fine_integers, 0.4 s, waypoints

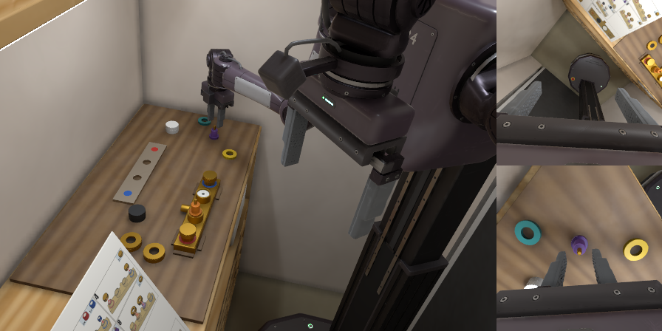R 218 -612 79, 0 0 -100, -40 92 0, 38. L 354 229 532, 0 0 -100, 19 -98 0, 110. Base. Camera 564 512 809, -31 -73 -61, -94 31 11
21764,-61158,7944,-6408,30744,-38,3755,35365,22880,53194,-31243,-3073,-17,11000,0,0,0

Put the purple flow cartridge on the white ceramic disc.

21853,-61073,3799,-6415,30742,-24,3755,35406,22865,53187,-31246,-3073,-5,11000,-1,-2,-2
